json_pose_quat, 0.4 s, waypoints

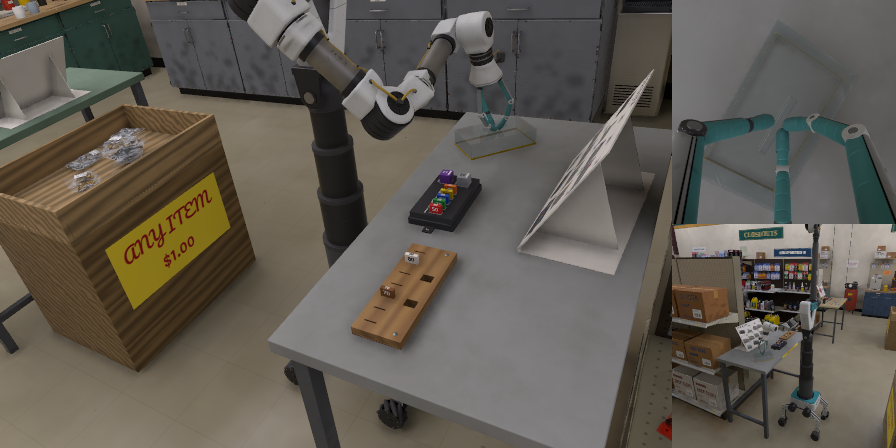R 396 248 940, 14 16 -98, 74 -67 0, 8, tips 0 -19 199, 6 1 199, -5 1 199. Base. Camera 884 -1143 1636, -52 65 -55, 83 54 -15
{"arm": {"position": [0.396, 0.248, 0.940], "rotation": [0.043, -0.908, -0.405, -0.096], "gripper": 0.008, "thumb": [0.000, -0.019, 0.199], "index": [0.006, 0.001, 0.199], "middle": [-0.005, 0.001, 0.199]}, "base": [0.000, 0.000, 0.000]}

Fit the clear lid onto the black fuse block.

{"arm": {"position": [0.395, 0.249, 0.939], "gripper": 0.010, "thumb": [0.000, -0.019, 0.203], "index": [0.002, 0.000, 0.199], "middle": [-0.007, -0.001, 0.200]}}
